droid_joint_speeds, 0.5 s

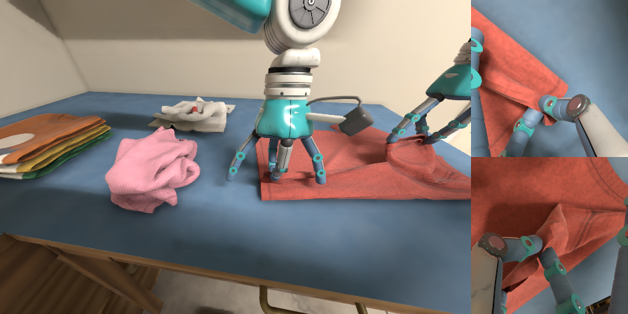R joints 57 55 -50 87 81 -101 -147, 480 -327 73, -16 -2 -99, -98 -10 16, 0, tips 0 -18 122, 85 0 118, 0 -5 123, -75 0 122. L joints 94 17 -96 84 -71 68 -95, 362 -26 42, -24 -3 -97, -96 -10 24, 0, tips 0 -4 119, 75 0 122, 0 -17 120, -76 0 122. Torso joints 425. Base. Head 9 37. Camera 163 13 231, 79 12 -61, 15 -99 0

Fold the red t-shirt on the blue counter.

[-0.01, -0.14, -0.07, -0.25, -0.09, 0.10, -0.13, 1.00, 0.000, 0.000, 0.000, 0.000, 0.000, 0.000, 0.000, 0.000, 0.000, 0.000, 0.000, 0.000, -0.05, -0.03, 0.00, -0.09, 0.02, 0.01, -0.07, 1.00, 0.000, 0.000, 0.000, 0.000, 0.000, 0.000, 0.000, 0.000, 0.000, 0.000, 0.000, 0.000, 0.000, 0.000, 0.000, 0.000, 0.00, 0.00]
